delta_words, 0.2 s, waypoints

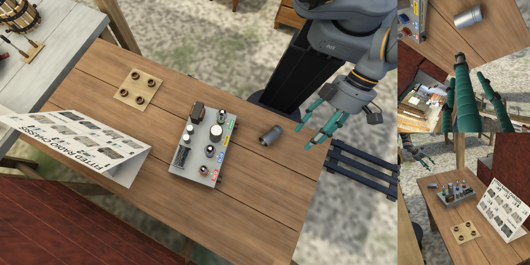R 328 622 170, -27 84 -47, 43 55 72, 75. Base. Camera 820, -4 95 30, 100 4 0

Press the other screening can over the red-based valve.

R left 20 down 23 away 30 tipaway 10 ccw 11 tipright 5 B500500500
